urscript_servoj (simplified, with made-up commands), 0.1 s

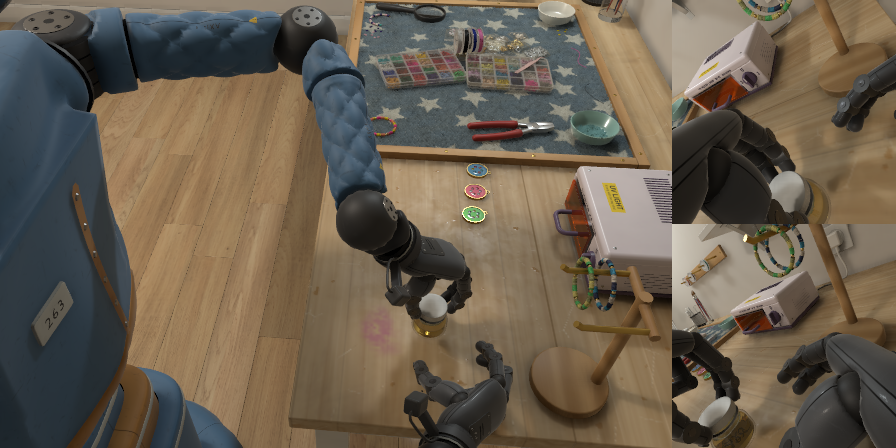R joints 51 14 -41 66 93 -44 10, 627 28 43, -28 86 -42, 95 31 0, 72, tips 17 3 123, 28 91 125, 6 91 125, -13 40 67. L joints 99 23 -105 97 50 -83 107, 602 112 56, 0 0 -100, -90 -43 0, 36, tips 16 -19 123, 26 -71 125, 6 -72 124, -13 -42 57. Torso joints 256. Camera 511 -411 742, -7 70 -71, 100 9 -1
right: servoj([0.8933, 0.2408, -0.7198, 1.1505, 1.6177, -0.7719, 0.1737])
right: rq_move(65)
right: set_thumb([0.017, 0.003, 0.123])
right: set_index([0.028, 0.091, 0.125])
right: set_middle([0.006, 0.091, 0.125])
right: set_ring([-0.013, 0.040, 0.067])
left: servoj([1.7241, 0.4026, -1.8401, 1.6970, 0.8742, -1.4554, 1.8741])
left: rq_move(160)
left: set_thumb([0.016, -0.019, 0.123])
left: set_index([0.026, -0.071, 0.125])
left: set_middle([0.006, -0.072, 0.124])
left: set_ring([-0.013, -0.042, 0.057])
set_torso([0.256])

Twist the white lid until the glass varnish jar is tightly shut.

right: set_thumb([0.017, 0.002, 0.124])
right: set_index([0.027, 0.090, 0.125])
left: rq_move(200)
left: set_thumb([0.019, -0.042, 0.118])
left: set_index([0.025, -0.059, 0.122])
left: set_middle([0.006, -0.060, 0.121])
left: set_ring([-0.013, -0.043, 0.057])
